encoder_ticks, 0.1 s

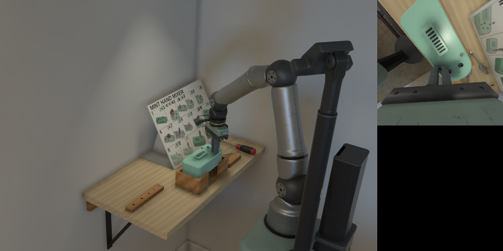R joints 27 14 7 116 -2 50 100, 439 -154 133, 0 0 -100, 87 -50 0, 7. Torso joints 529. Base. Camera -376 1331 1080, 48 -75 -44, -83 -55 4
2357,2205,2124,3372,2029,2614,3187,7,529,0,0,2048

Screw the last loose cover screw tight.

2306,2206,2065,3372,2042,2616,3491,0,529,0,0,2048
